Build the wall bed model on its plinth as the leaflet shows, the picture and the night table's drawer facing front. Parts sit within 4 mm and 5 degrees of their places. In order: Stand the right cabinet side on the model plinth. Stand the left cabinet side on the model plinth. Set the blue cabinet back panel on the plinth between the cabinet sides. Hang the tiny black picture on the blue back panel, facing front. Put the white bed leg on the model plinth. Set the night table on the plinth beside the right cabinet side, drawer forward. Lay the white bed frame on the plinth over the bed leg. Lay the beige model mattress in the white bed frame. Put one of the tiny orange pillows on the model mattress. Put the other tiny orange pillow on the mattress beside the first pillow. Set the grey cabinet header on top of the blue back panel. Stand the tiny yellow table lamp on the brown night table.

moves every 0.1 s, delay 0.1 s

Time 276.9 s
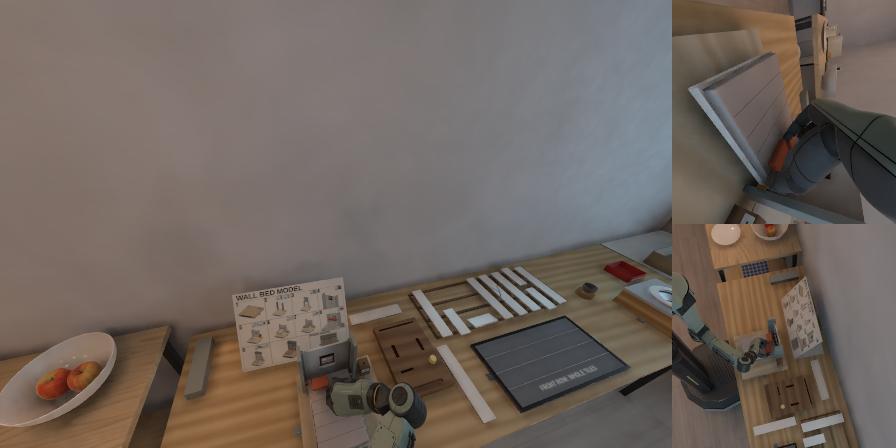C533 R503710329484573567404504474041t519515649i519596650m508554579r486551571e489673234 E470533

R501500496m500500506r500499506
R503500489t500501500m500499505r500498505
R504500486m500499505r500498504
R503499487i501499500m500499503
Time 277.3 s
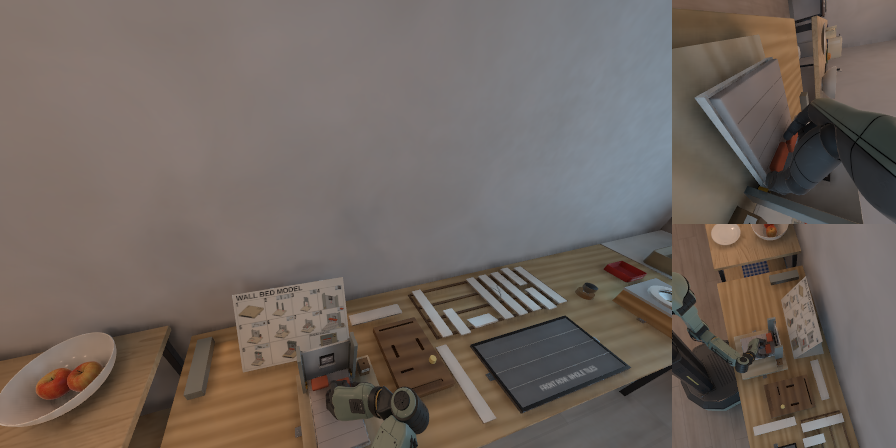C533 R504710326484573567404503473042t520515649i519600650m508553587r486549578e489673233 E470533

R502499492
R501500497i500498500
Ri499498500
hold
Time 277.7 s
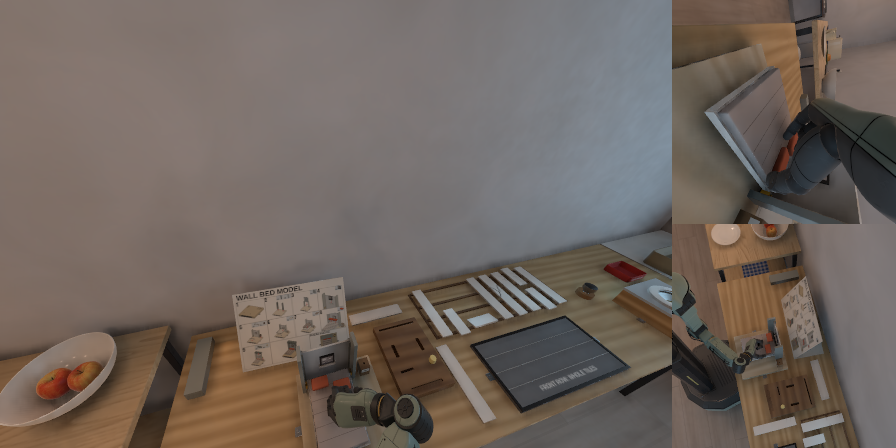C533 R505710323484573567404504474041t519515649i520598650m508553589r486548579e487673232 E470533

hold
Rt500503500i500497500
Rt500507500i500493500
Rt500510500i500490500
Rt500511500i500489500
Rt500510500i501489500
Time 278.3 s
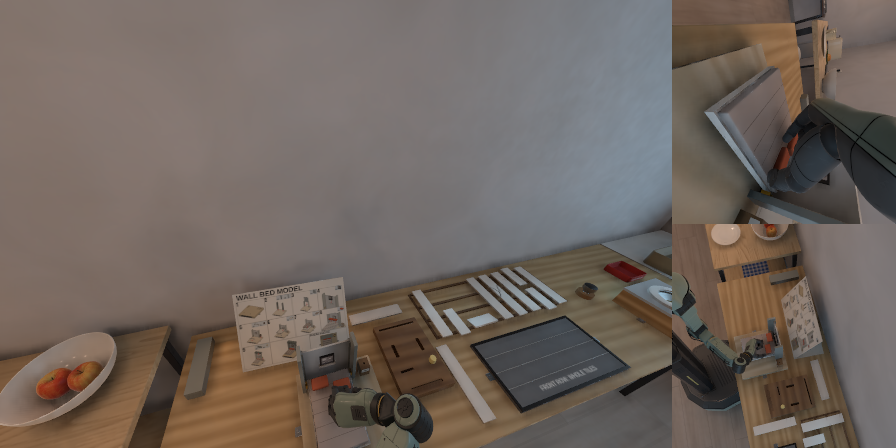C533 R505710323484573567404504473032t519521649i519591650m508553589r486548579e487673232 E470533

Rt500509500i501489500
Rt500508500i500495500
Rt500503500i500496500
Rt500503500i500498500
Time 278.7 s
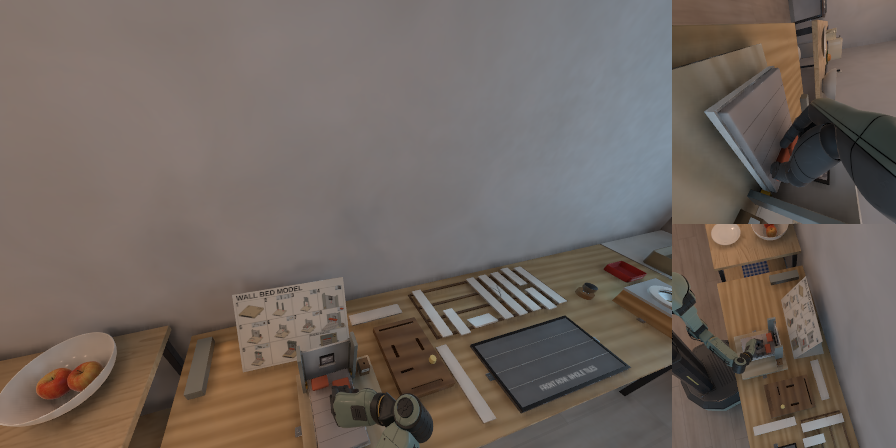C533 R505710323484573567404504473014t519532649i520579650m508552589r486548579e487673232 E470533

Rt500502499i500496499
Rt500501500i500499500
Rt500501500i500499500
R499500502t500504499i500496499m500500499r500500499
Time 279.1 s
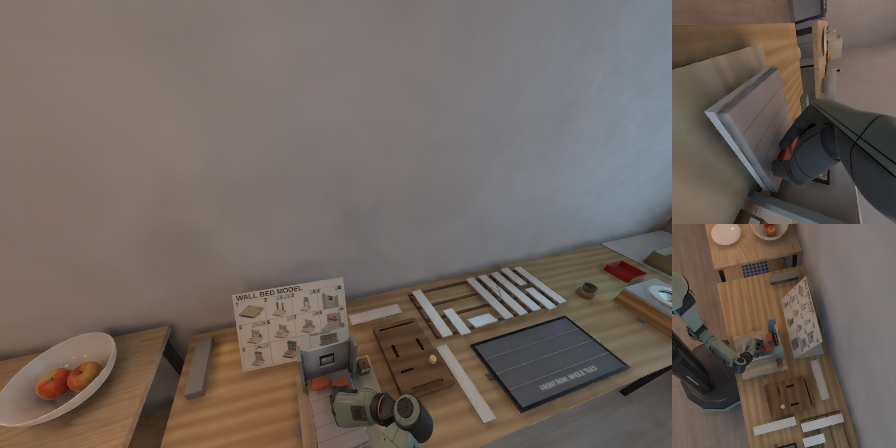C533 R505710323484573567404504473010t520535648i521576650m508552589r486548579e487673232 E470533

R498500506500501500500t500499500i500501500m500500501r500500501
R498500509500502500500t500499500i500501500
R498500510500503500500t500498501m500500501
R498501510
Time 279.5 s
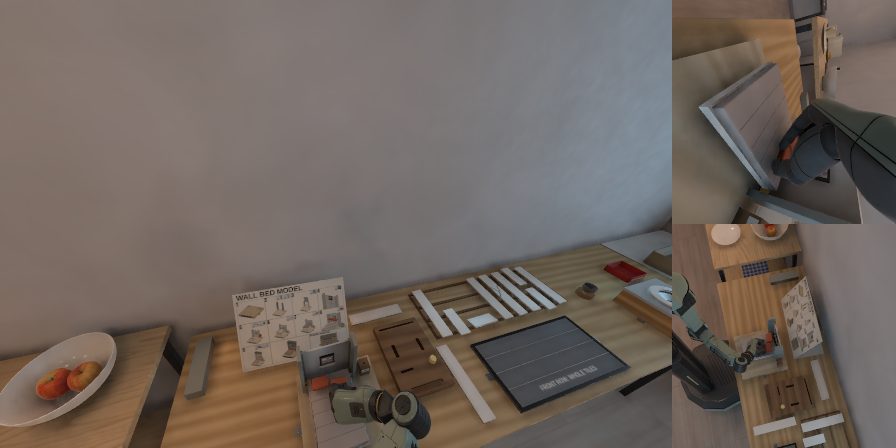C533 R504710325485573567403504474008t520537648i521575649m508552589r486548579e488673232 E470533

R498501509501502500500t500504499i500497499m500500498r500500499
R498501507t501508498i501494499m500499496r500500496
R499501503500501500500i501494499
R501500498t501506499i501495499m500500496r500500496
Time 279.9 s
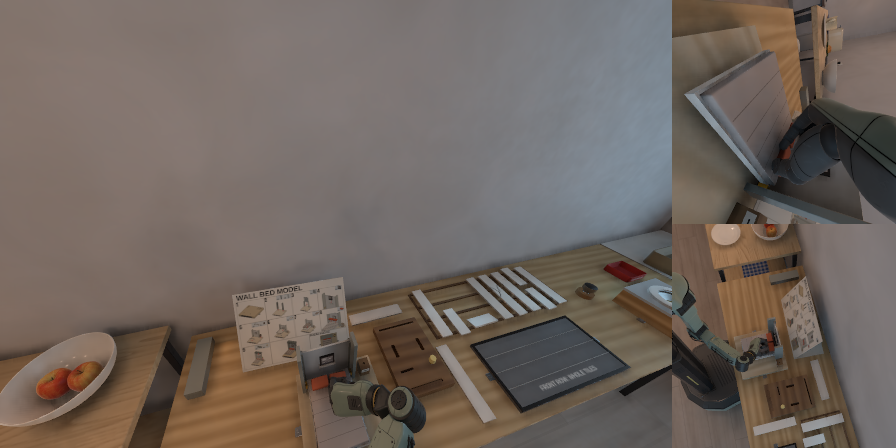C533 R503710329487573568403504478006t520539648i521574649m508552588r486548579e488673233 E470533

R503499492t499494501i499505501m500500503r500500503
R503496488t499493502i499508502m500500503
R502496491i499507502m500500503
Ri500502501m500501501
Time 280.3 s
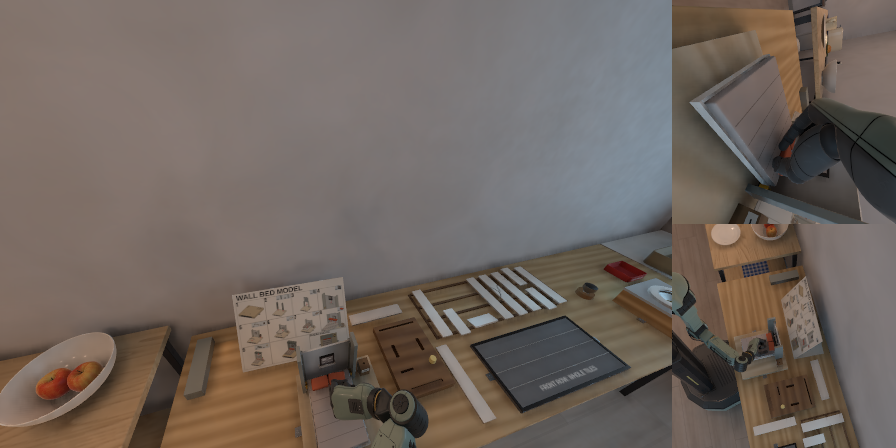C533 R504709326488573568402504478006t520538648i521575650m508552588r486548579e487673231 E470533

hold
Rt500502500i500498500
R496496504501500501500
R491492509502501503500t500506499i500494499m500500499r500500499
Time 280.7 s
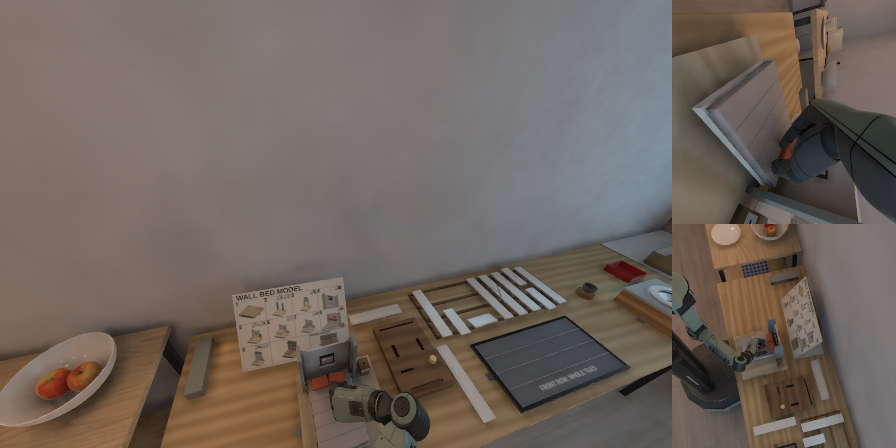C533 R504709325488573568402504478010t519536649i521577651m508553589r486548580e487673231 E470533

R490492514503502504500t500502500i500497500m500500501r501500500
R491495517505503503500t500503499i500496499m499500500
R493499518506504502500t500499500i500501500m500500501r500500501
R494501517506504501500i500501500
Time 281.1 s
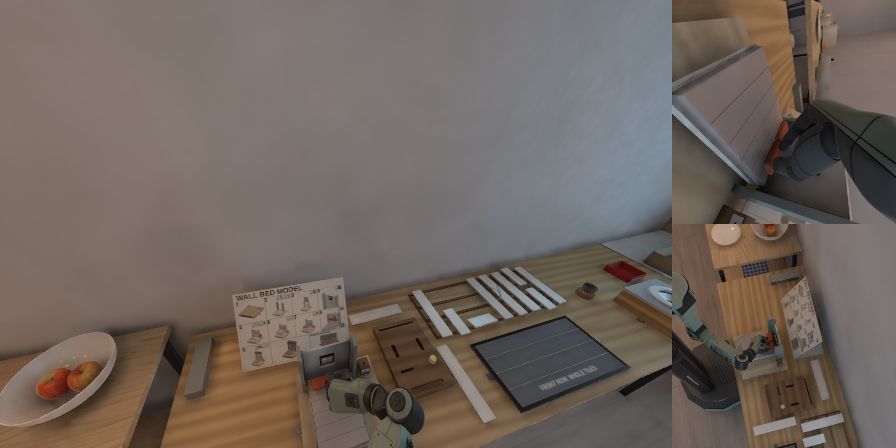C533 R501706330487570570402501481004t520540649i521573650m508553589r487548579e487673231 E470533

R495502514506504501500t500499500i500501500
R496502512505504501500
R498503510
R499504507502501500500
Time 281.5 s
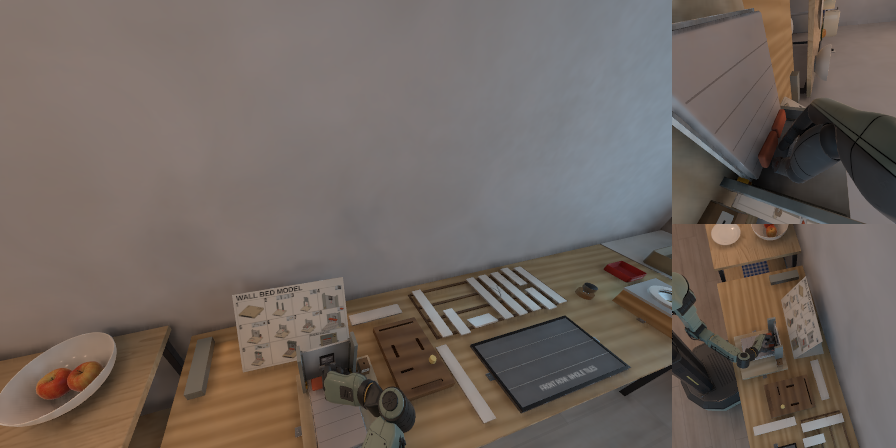C533 R498706338490564577401500487005t520539648i521573650m508553590r486548580e487673230 E470533

R499504505
R499504503
R500503501t500499500i500501500
Rt500502500i500498500m500500499r500500499
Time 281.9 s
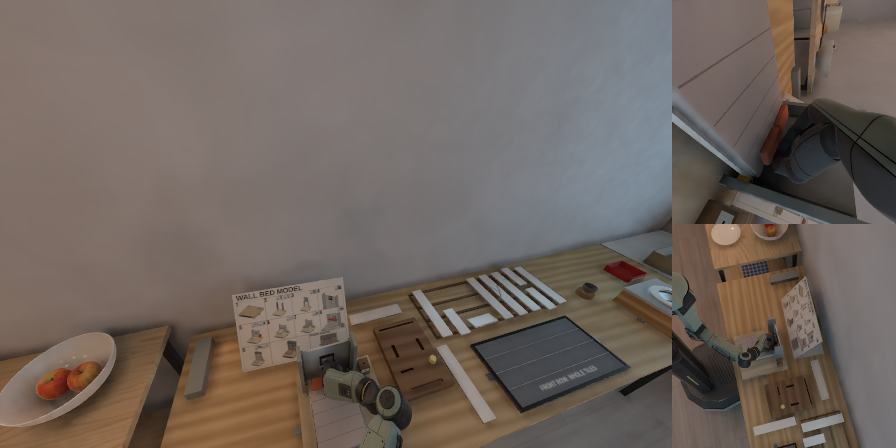C533 R498708341491562578401500488004t520539648i521573650m508553590r486548580e487673230 E470533

Rt500504499i500496499m500499496r500500496
R501500498500499500500i500497499
R501500497500498500500i501497499m500500496r500500496
R502500498500498500500m500500496r500500497
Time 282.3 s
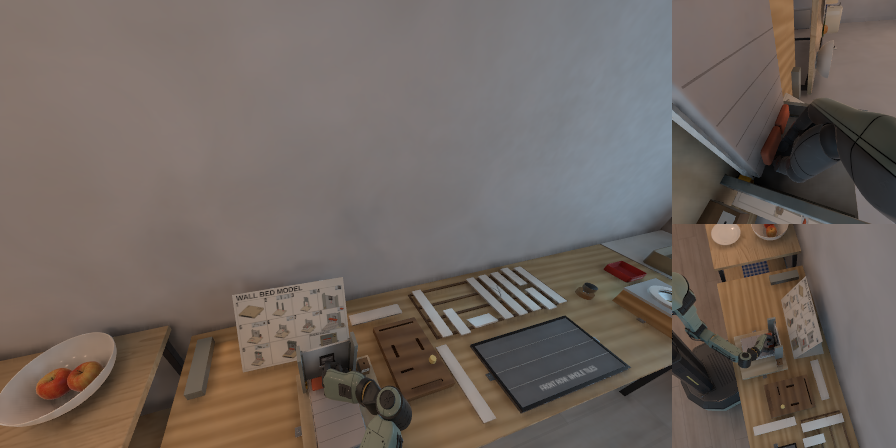C533 R498708341491562578401500488000t519542648i522570649m508552587r486549577e487673230 E470533

R502500498500498500500t500502500i500498500m500500496r500500497
R501500499500498500500t500503500i500497500m500500496r500500497
Rt500496501i499504501m500500506r500500506
Ri499506501
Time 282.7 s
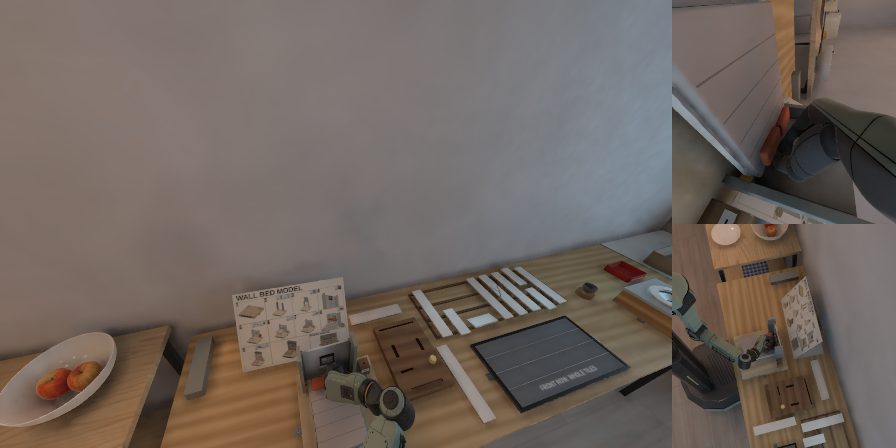C533 R499708340488561578401500485000t520544647i522568649m508552582r487549573e488673232 E470533

R500500500t500495501r500500506
R500500500500501500500t500497501
R501500500500502500500i500501500
hold
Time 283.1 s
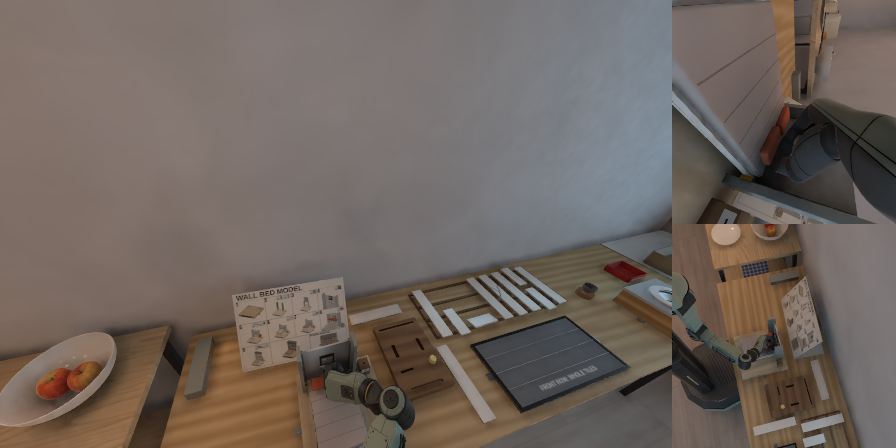C533 R499708340488561578401500485004t519540648i521573650m508552589r487548580e488673232 E470533

hold
R501500499
R501500498500499500500
R501500498500498500500
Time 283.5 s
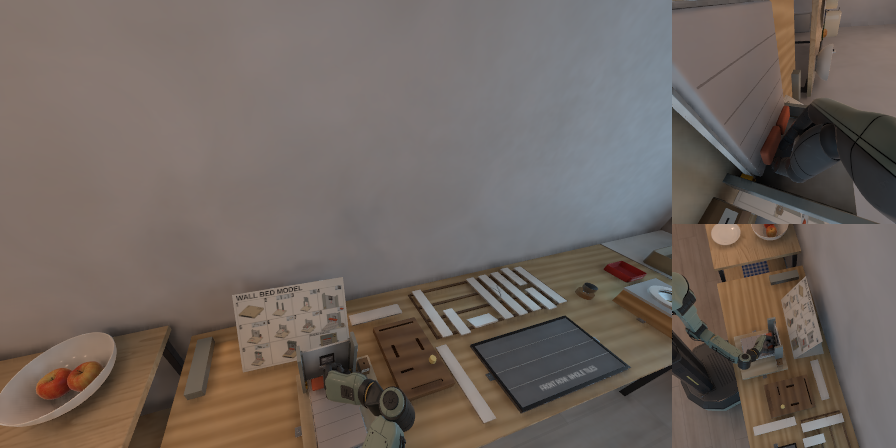C533 R499708340489561578401500486006t519538649i521574650m508552589r487548580e488673231 E470533

R501500499500497500500
R502500499500497500500
R502500499500497500500
R501500498
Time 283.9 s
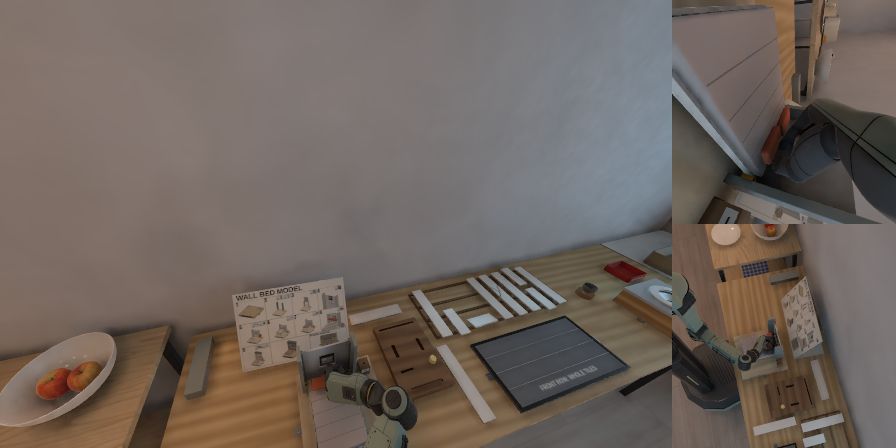C533 R499708339487561578401500483006t519538649i521574650m508552589r487548580e488673233 E470533

R501500498500498500500
R501500499500497500500
R501500499500497500500
R501500499500497500500
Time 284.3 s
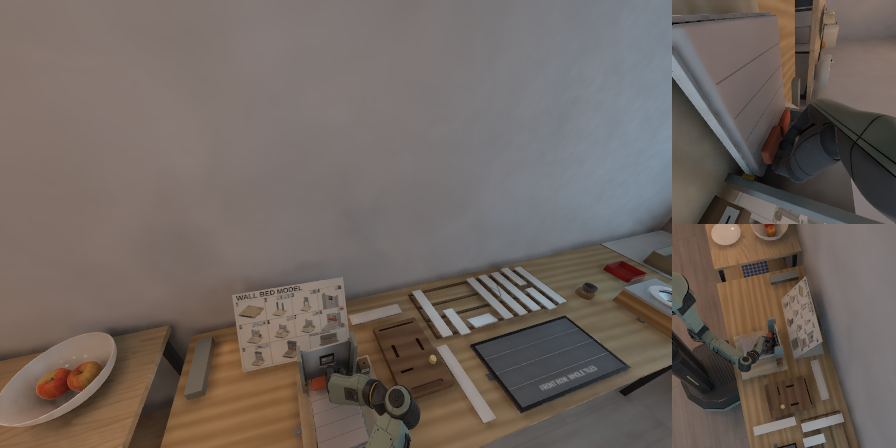C533 R500708338483561577402500479006t519538649i521574650m508552589r487548580e489673234 E470533

R501500499499497500500
hold
Rt500499500i500502500
R500499500t500497500i499503500
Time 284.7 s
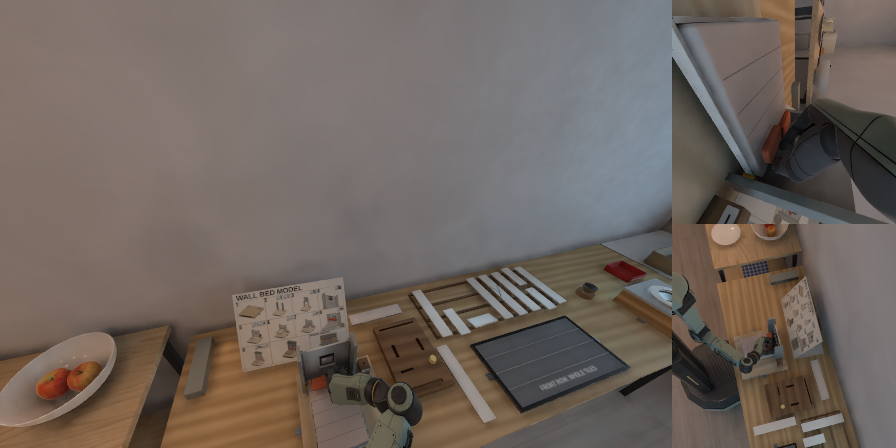C533 R500708338480562576403500475006t519538649i521574650m508552589r487548580e490673235 E470533

R500496501
R500494499
R501493495499500500500
R503494487497500499500
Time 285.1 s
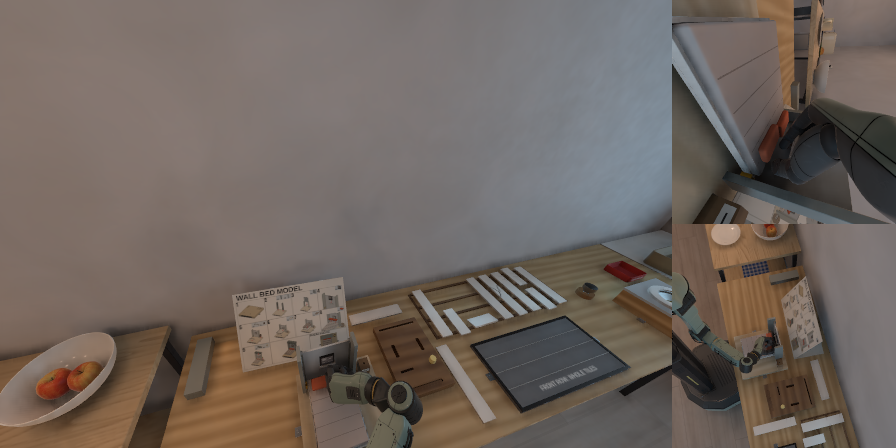C533 R500707338480562576403500475010t519536649i521577650m508552589r487548580e490673235 E470533

R505497480495500498500
R506500477494500499500
R506502478494500499500
R506506482495500499500
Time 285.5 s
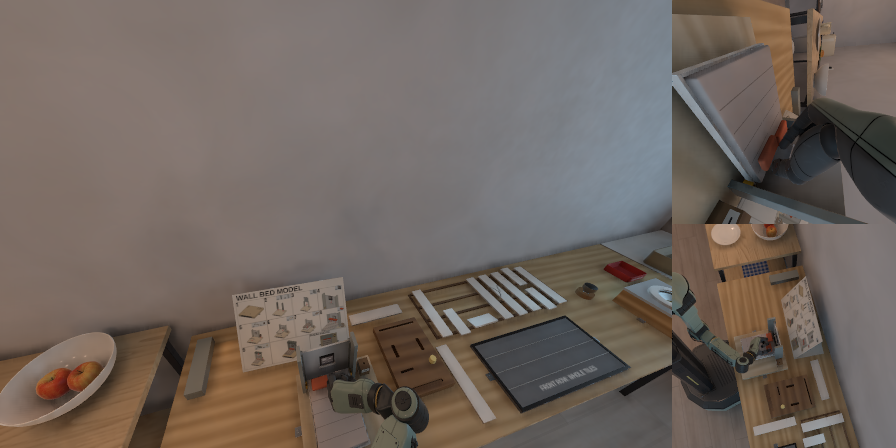C533 R502706331482566573403500475010t519535649i521577650m508552589r487548580e488673233 E470533

R505509486497500499500
R503507492
hold
hold
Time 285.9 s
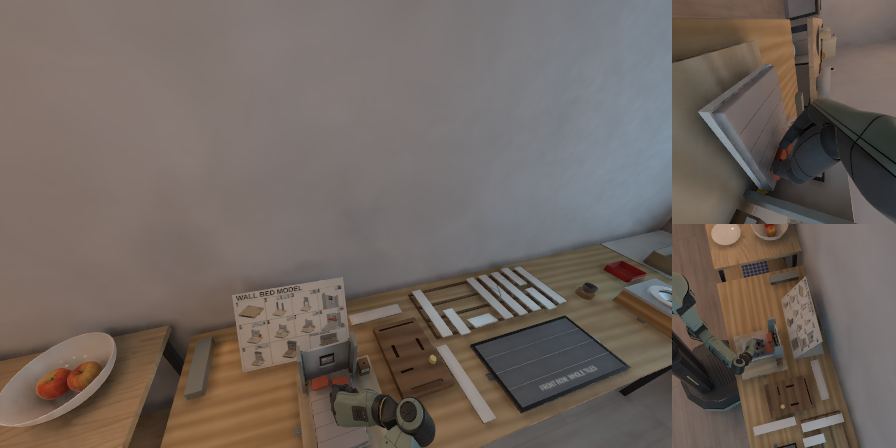C533 R504709323482570569403500475010t519535649i521577650m508552589r487548580e486673231 E470533

hold
R498502501500501500500
R496505502500503500500
R497504504
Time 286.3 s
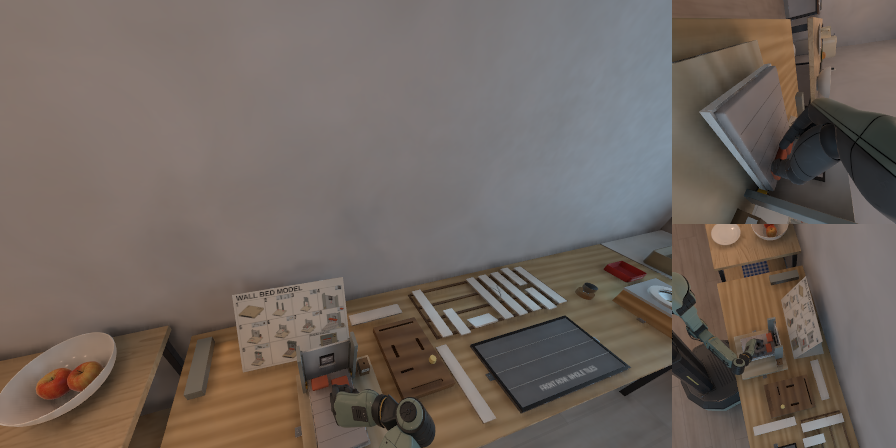C533 R504709323483570569403500476010t519535649i521577650m508552589r487548580e486673231 E470533

R498501507500501500500
R499500508
R499500508
R499500508
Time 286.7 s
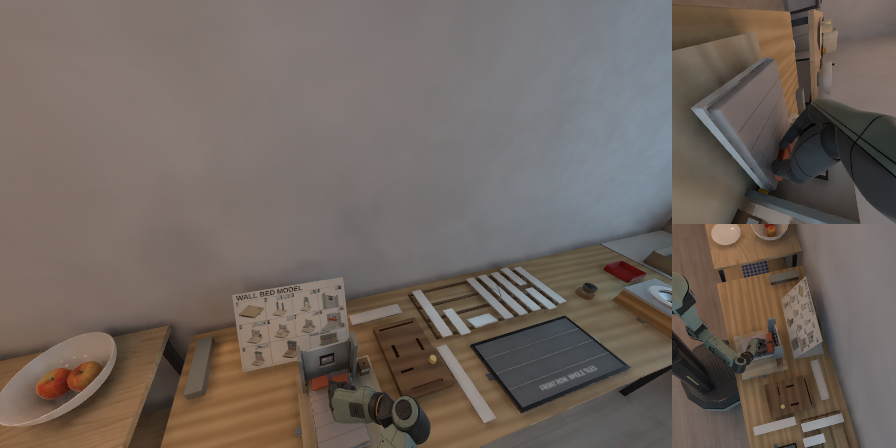C533 R503710326485571569402500478010t519535649i521577650m508552589r487548580e487673231 E470533

R499500508
hold
Rt500499500i500502500
R502499495t500498500
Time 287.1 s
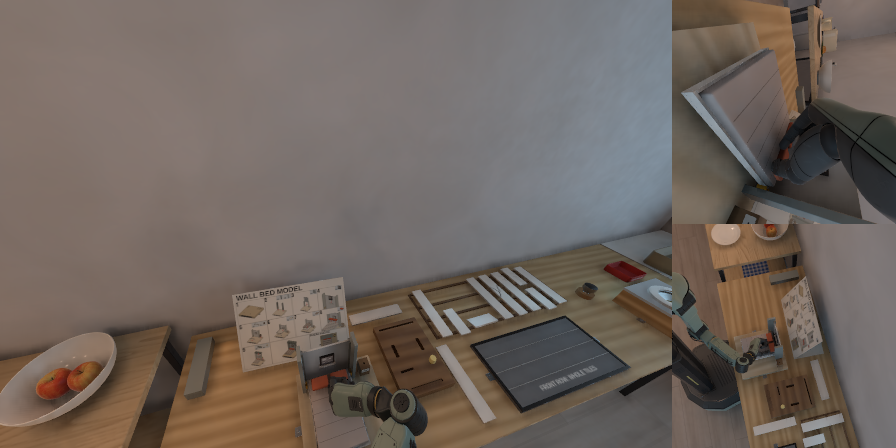C533 R503710329484571569402500478010t519535649i521577650m508552589r487548580e488673233 E470533

R503497489
R503494484
R504490482
R505488484
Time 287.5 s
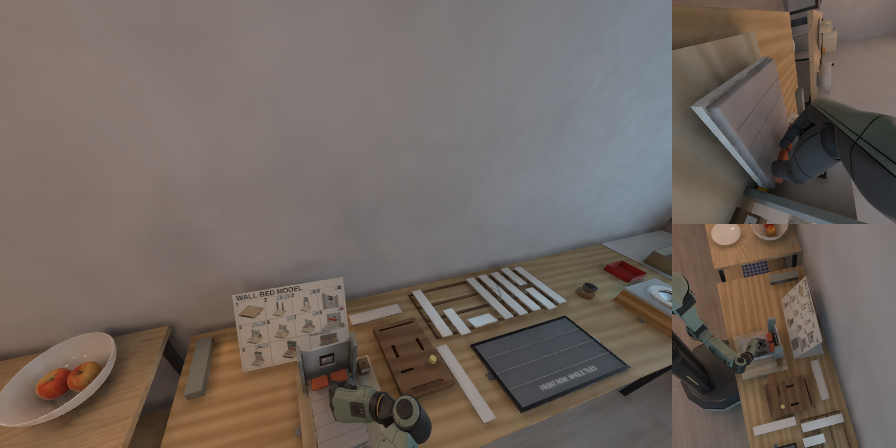C533 R504709325484570569402500478013t519534649i521578650m508552589r487548580e486673231 E470533

R504490487i500501500
R502495492
hold
hold
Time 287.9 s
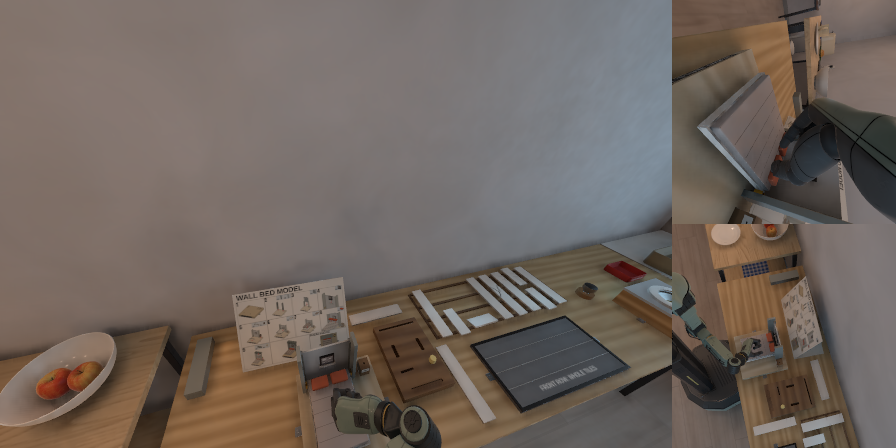C533 R505705319485570569402500478013t519534649i521579650m508552589r487548580e484673229 E470533

hold
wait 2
Rt500495501i500507502m499500505r500500501
Rt500481503i500521503m499502523r500498515
Rt500465501i500535501m497526549r499509544
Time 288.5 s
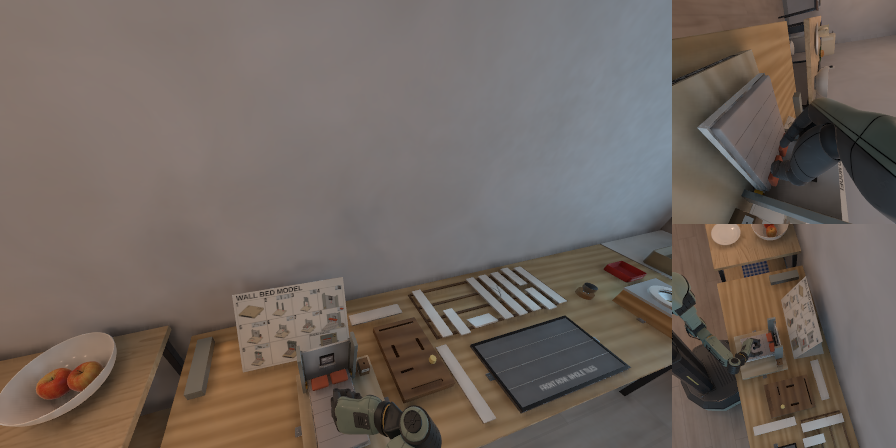C533 R505705319484571569402500478015t519533649i521581650m508552590r487548580e484673229 E470533

Rt501463499i505535498m496564553r497553562
Rt501471496i507525496m498562535r498572548
Rm500543511
Rm501521500r500527502
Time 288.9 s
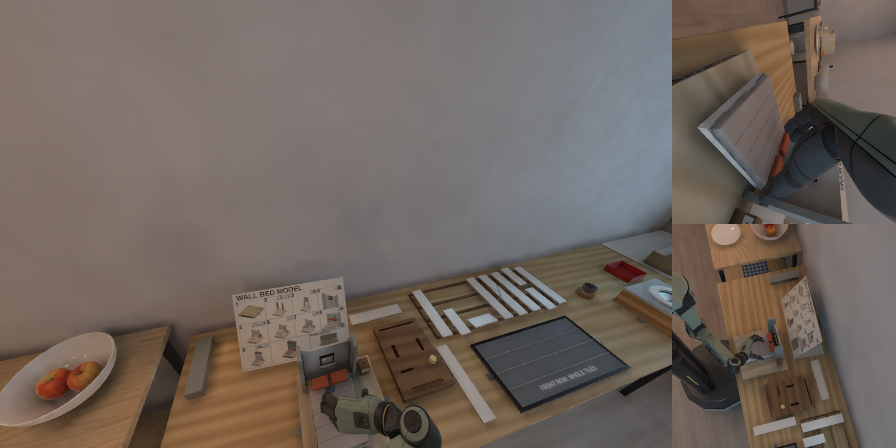C533 R505705319485571569402500478100t520493649i525620650m504605650r484591645e484673229 E470533

Rr500514498
R498499500499500500500t500501501i500498501m500497500r500501499
R486495499495500499500t499505501i500494501m500489500r500495499
R473491497490500497500t500508501i500491501m500488500r500489500
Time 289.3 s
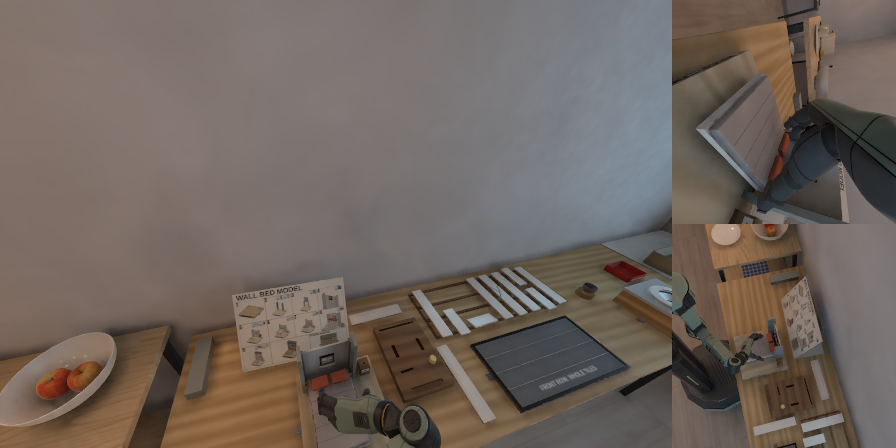C533 R504704319485572568402500478115t520487648i527624650m505621650r484620646e484673229 E470533

R465488496487499497500t500511501i500491500m500490500r500489500
R462487496486499497500t500510501i500491500m500490500r500489500
R461486497486499497500t500507499i500490499m500495500r500495500
R461487497486498498500t499505499i500489500m500495500r500496500
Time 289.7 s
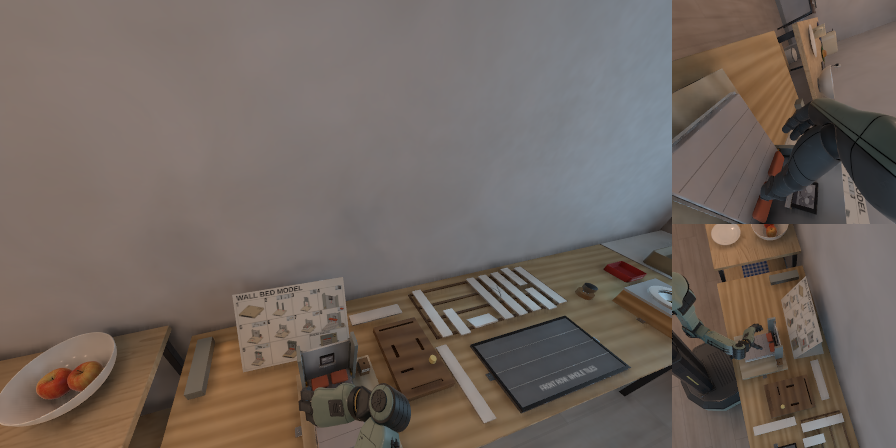C533 R492700317489583555403501478092t520499650i527613650m505608650r484608646e485673226 E470533

R461488498487498498500t500507499i500496500m500496500r500497500
R459488499487499498500t500504500i500497500
R459489500487499498500t500504500i500498500
R458492503488499498500t499500500i500501500
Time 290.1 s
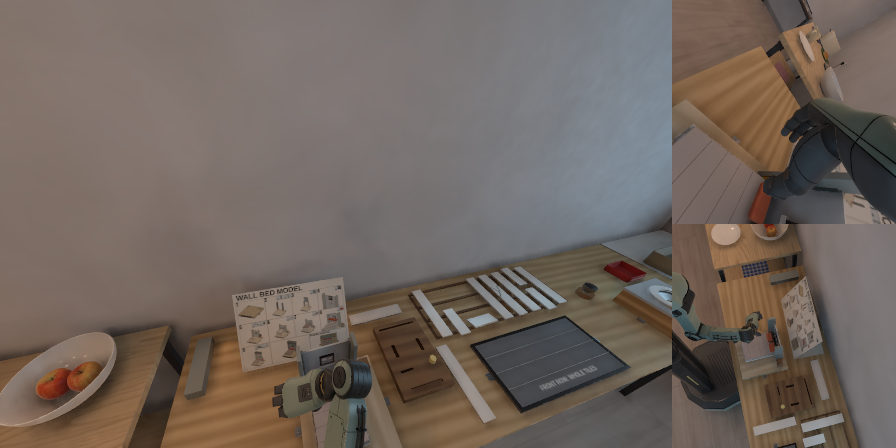C533 R472695315493594534403502476077t520507649i527603650m505602650r484603646e490673229 E470533

R455494506489499499500t500504500i500499500m500499500
R453495508490499499500t500502500
R451497511491499499500i500499500
R449499514492499500500t500505500i500497500m500498500
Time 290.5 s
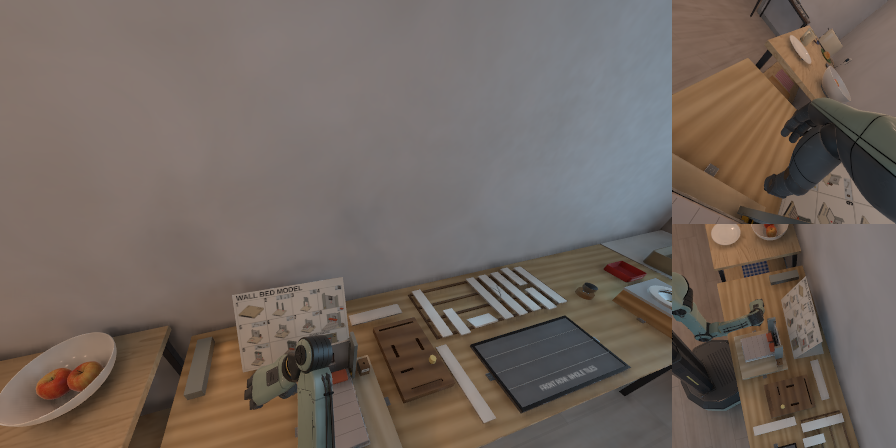C533 R452692317497598518403502475074t519509649i527602650m505602650r484603646e491673242 E470533

R450502516493499500500t500501500i500499500m500500499
R451504518495500500500t500504500i500497500m500499500
R453505520496500500500t500499500i500501500m500501500
R453506521
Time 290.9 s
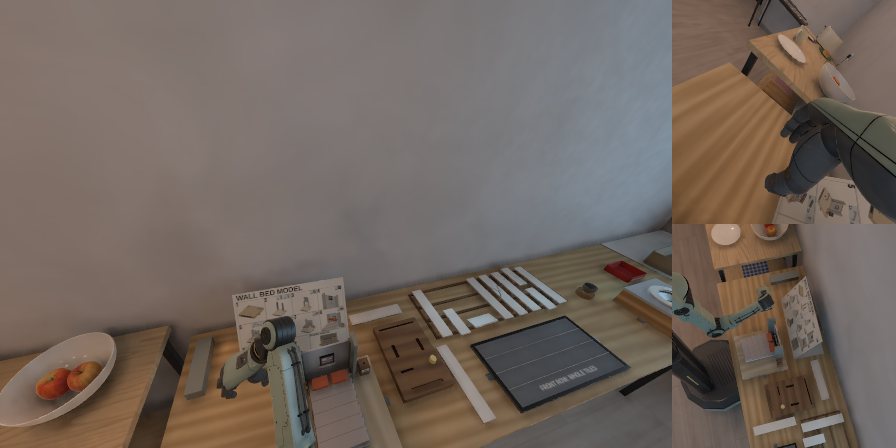C533 R433693323499600509403502474070t519512649i527601650m505601649r484603646e486672257 E470533

R453507522498500501500
R454507522
R454507523499500501500
R454508523499500501500
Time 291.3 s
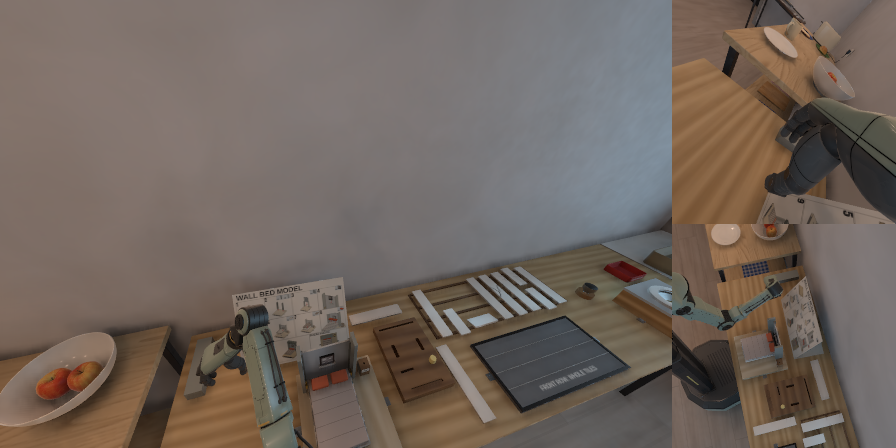C533 R410697333500600505403501474071t519511649i527602650m505601650r484603646e476667269 E470533

R454508523499500501500
R454508523499500501500
R454507523499500501500
R456507521499500501500
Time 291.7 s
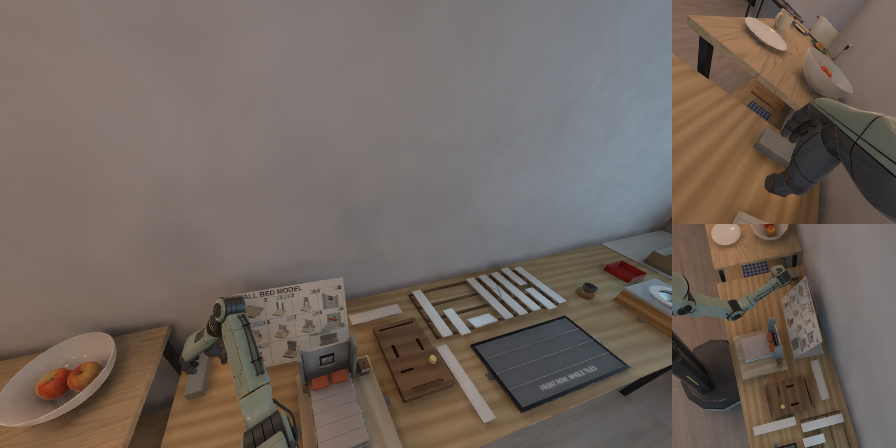C533 R389701343501600501404501474071t519511649i527602650m505601650r484603646e464659282 E470533

R460506520
R467505517500500501500
R475503513500500501500
R485502508500500501500
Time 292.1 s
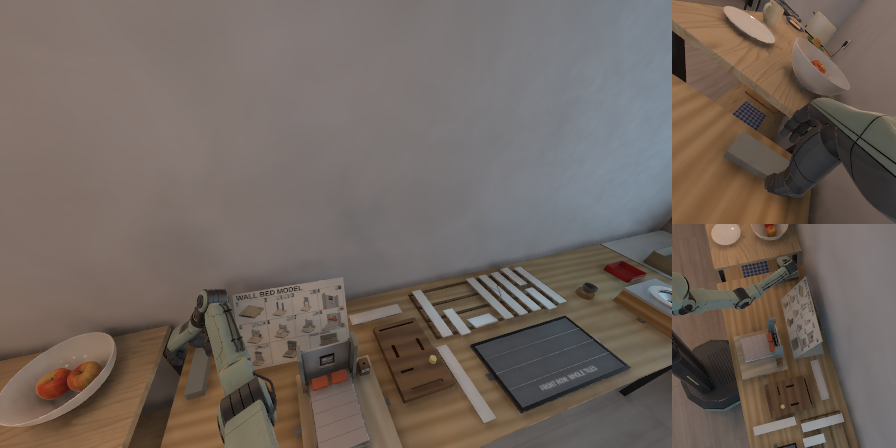C533 R374703350501600500404501474072t519511649i527602650m505601650r484603646e452647293 E470533

hold
R500500501
hold
hold
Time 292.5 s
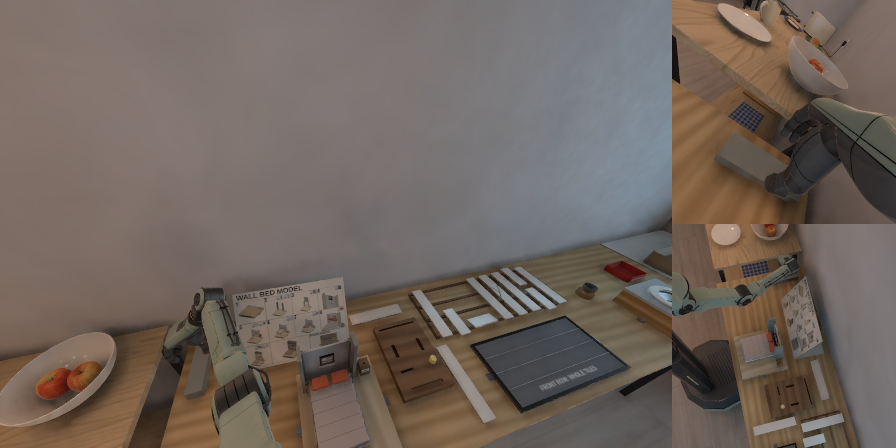C533 R370704352500600499404500473072t519511649i527602650m505601650r484603646e449643296 E470533

R500503500
R500509500e500509500
R500517500e500517500
R500521500e500520500
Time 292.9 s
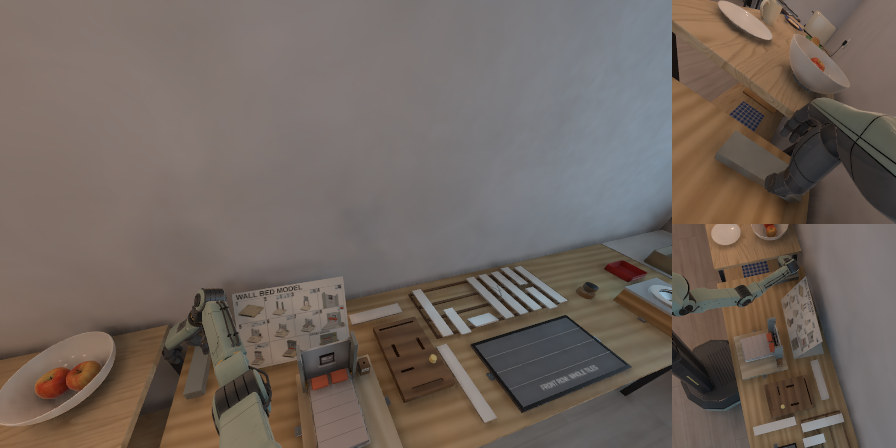C533 R370704352500600500404500473072t519511649i527602650m505601650r484603646e449642296 E470533

R500520501e500519500
R500516500e500519500
R500508500e500512500
hold
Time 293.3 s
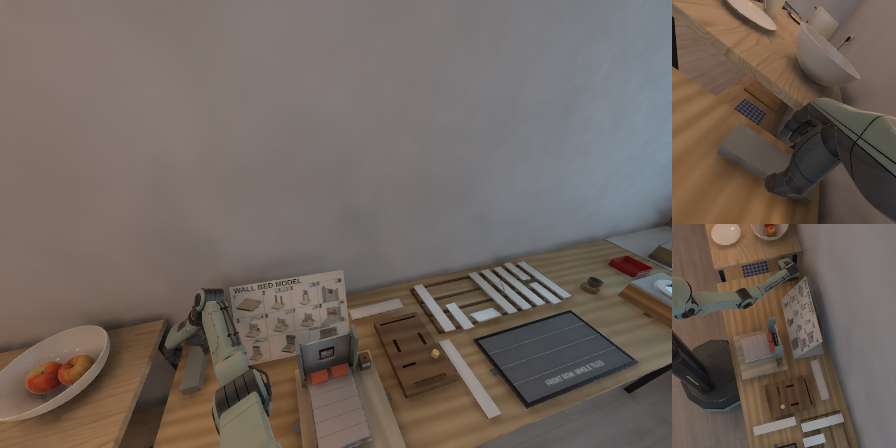C533 R370704352500600500404500474072t519511649i527602650m505601650r484603646e449643296 E470533

hold
hold
hold
R500508500
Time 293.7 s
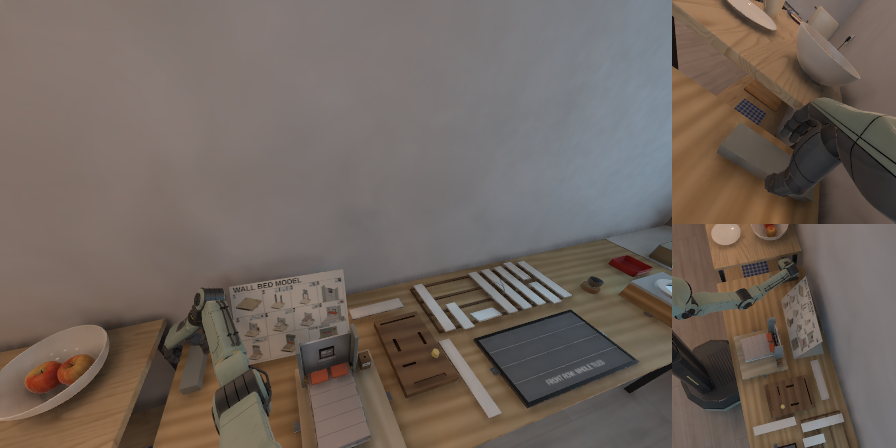C533 R370704352500600500404500474072t519511649i527602650m505601650r484603646e449643296 E470533

R500516500
R500518500
R500517500
R500515500
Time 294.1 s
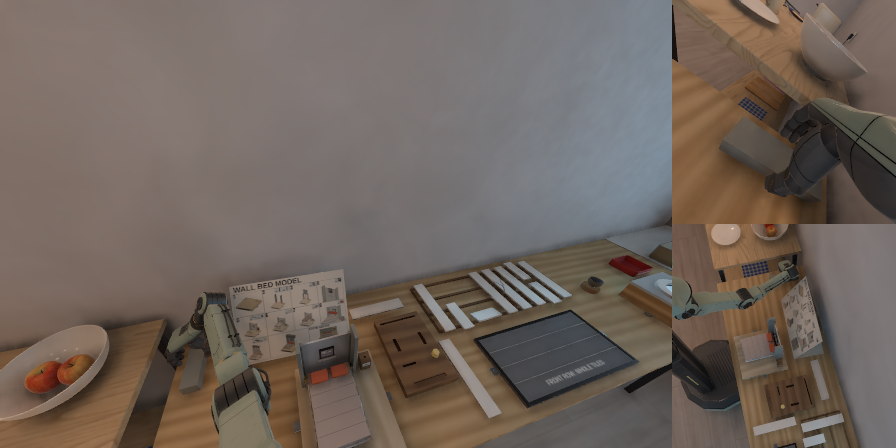C533 R370710352500600499404500473072t519511649i527602650m505601650r484603646e449643296 E470533

R500513500
R500507500
hold
hold
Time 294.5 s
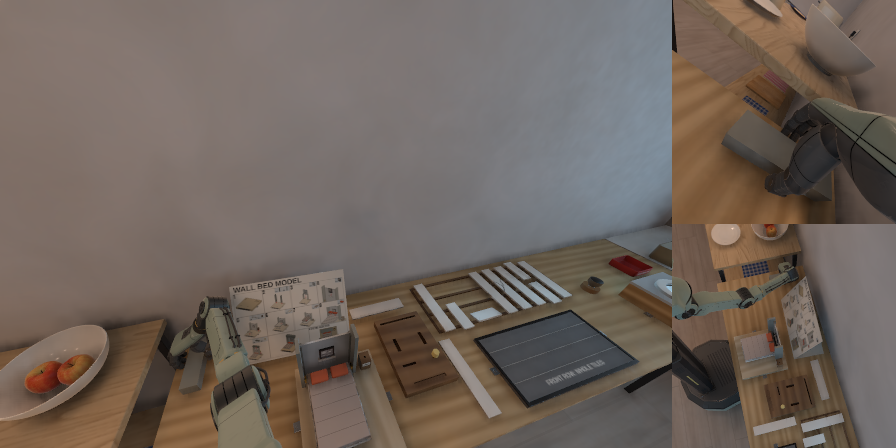C533 R370715352500600500404500474072t519511649i527602650m505601650r484603646e448642297 E470533

Rt500503500i500497500m500497500r499497500
Rt500506500i500493500m500493500r499493500
Rt500510500i500490500m500490500r500490500
Rt500511500i500489500m500489500r500489500
Rt500503500i500498500m500499500r500494500
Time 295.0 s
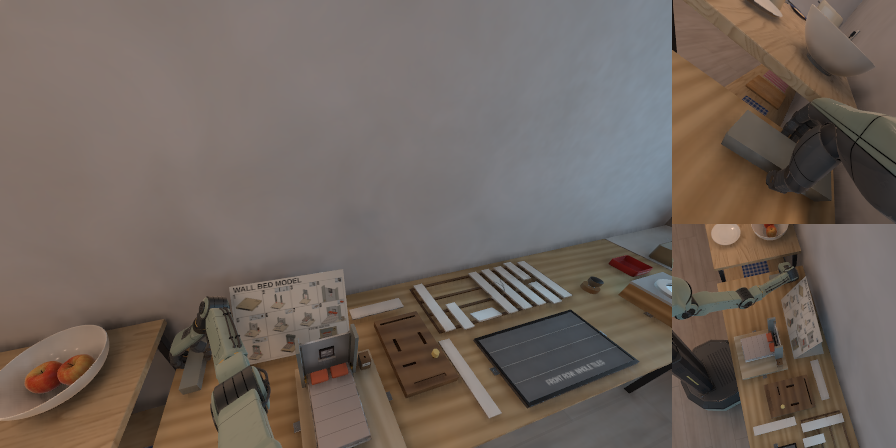C533 R370715352500600500404500474060t519516649i527595650m505595650r484596646e448642297 E470533

Rt501510498i500495499m500498499r500496500
Rt501520496i500491498m500496498
Rt502525495i500487498m500494499r500496499
Rt501523496m500494499
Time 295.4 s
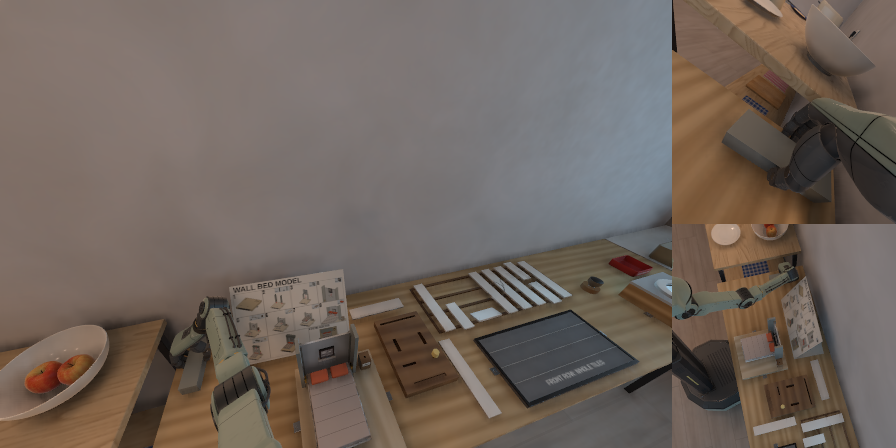C533 R370715352500600500404500474051t520521648i527592650m505592649r484591646e448642297 E470533

Rt501525495i500484498m500491499
R500497500t500525495
R500493500
R500488500
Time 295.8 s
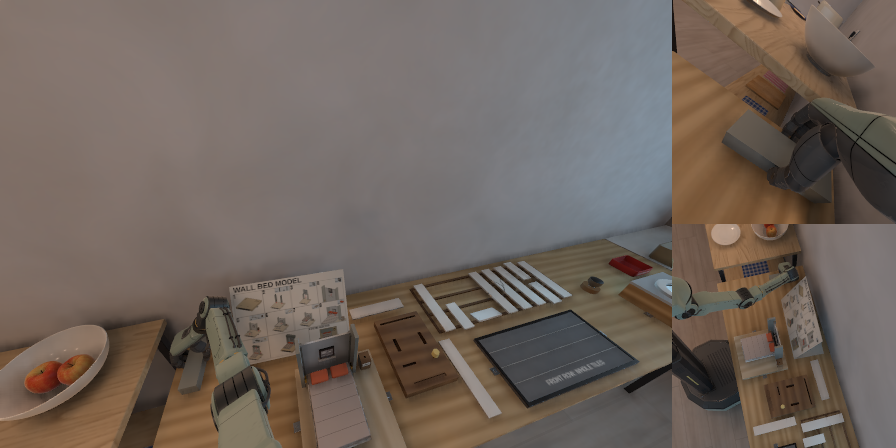C533 R370714352500600500404500474050t520521649i527591650m505591650r483590645e448642297 E470533

R500485500
R500484500
R500484500
R500488500
